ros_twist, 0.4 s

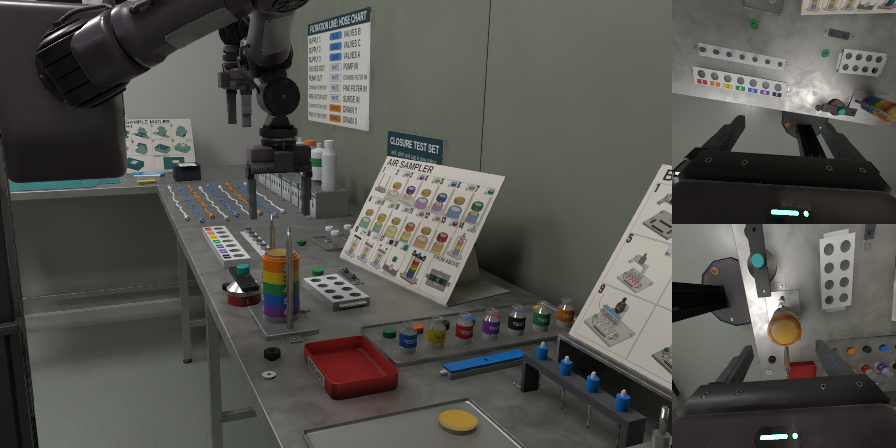R 394 -116 223, 0 0 -100, 100 -9 0, 89. L 434 271 366, 0 0 -100, 0 -100 0, 110. Base. Camera 22 -1150 454, 42 88 -23, 90 -43 1

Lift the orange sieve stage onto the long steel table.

right_twist: {linear: {x: 0.001, y: 0.003, z: -0.161}, angular: {x: 0.00, y: 0.00, z: 0.00}}
right_gripper: {position: 0.089}
left_twist: {linear: {x: 0.000, y: 0.000, z: 0.000}, angular: {x: 0.00, y: 0.00, z: 0.00}}
left_gripper: {position: 0.110}
cmd_vel: {linear: {x: 0.000, y: 0.000}, angular: {z: 0.000}}
